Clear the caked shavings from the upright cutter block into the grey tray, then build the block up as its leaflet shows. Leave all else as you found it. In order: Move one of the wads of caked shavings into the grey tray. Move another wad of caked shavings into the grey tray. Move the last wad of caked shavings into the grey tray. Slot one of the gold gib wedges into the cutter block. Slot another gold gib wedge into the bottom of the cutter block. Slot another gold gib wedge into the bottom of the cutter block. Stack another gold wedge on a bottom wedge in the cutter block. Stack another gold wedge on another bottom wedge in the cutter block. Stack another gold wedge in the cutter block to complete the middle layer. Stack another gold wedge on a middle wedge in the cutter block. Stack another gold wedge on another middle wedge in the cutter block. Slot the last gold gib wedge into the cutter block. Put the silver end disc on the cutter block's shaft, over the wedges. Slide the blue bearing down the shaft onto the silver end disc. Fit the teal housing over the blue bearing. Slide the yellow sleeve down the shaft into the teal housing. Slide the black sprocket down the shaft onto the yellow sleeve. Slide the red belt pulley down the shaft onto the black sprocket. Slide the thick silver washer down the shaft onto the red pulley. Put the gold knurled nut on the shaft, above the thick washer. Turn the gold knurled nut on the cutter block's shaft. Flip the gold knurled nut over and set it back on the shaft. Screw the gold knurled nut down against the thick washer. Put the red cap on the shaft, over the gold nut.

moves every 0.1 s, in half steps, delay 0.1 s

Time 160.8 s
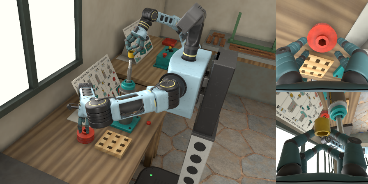C532 R504633566461578452577499436029t519479630i519524631m481505625r481495625e587617633 L454718503500600500503500600066t518541631i519459631m481459631r481541631e478642433

R503430375490412507500e383460465
R502448382489420505500e388470461
R502464397491430504500e398480459
R503490425493450503500
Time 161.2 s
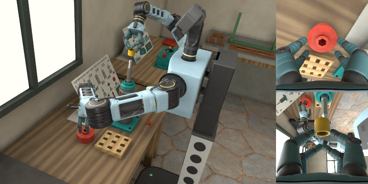C532 R504623547485575436597500477029t519479630i519524631m481505625r481495625e569610629 L454718503500600500503500600066t518541631i519459631m481459631r481541631e478642433

R503506451494468502500
R504512474496484502500t500523491i500462480
R504508490
hold
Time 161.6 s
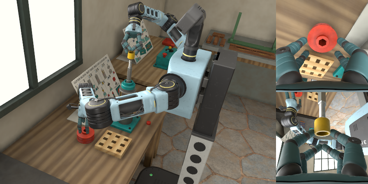C532 R505624539497574432600500496029t519479630i519524631m481505625r481495625e560610625 L454718503500600500503500600066t518541631i519459631m481459631r481541631e478642433

hold
hold
R502518499
R502538499
R502560499
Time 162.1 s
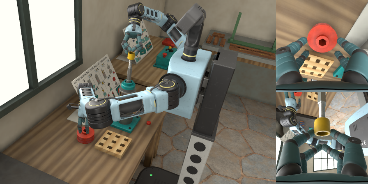C532 R505624539497573432600500496029t519479630i519524631m481505625r481495625e559610625 L454718503500600500503500600066t518541631i519459631m481459631r481541631e479642433

R502572499e505526511
R503576501e505528511
R503576501e504528509
R503580501e504530509
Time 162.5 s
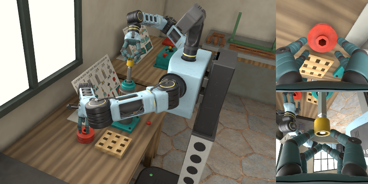C532 R504635539497573432600500496029t519479630i519524631m481505625r481495625e560614627 L454718503500600500503500600066t518541631i519459631m481459631r481541631e479642433

R504586498e504532509
R503586501500500500500e503532507
R504582500e500532504
R504574500e499526503
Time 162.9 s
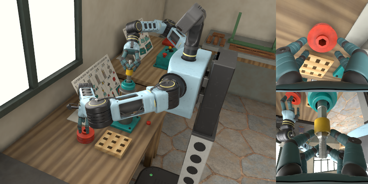C532 R504648539497573432600500496029t519479630i519524631m481505625r481495625e561619628 L454718503500600500503500600066t518541631i519459631m481459631r481541631e478642433

R502566499
R503552501
R502538499
hold
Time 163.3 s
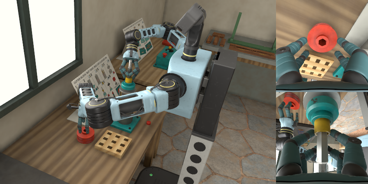C532 R504659539498573432600500496029t519479630i519524631m481505625r481495625e561624629 L454718503500600500503500600066t518541631i519459631m481459631r481541631e478642433

R502510499
hold
hold
R502498499
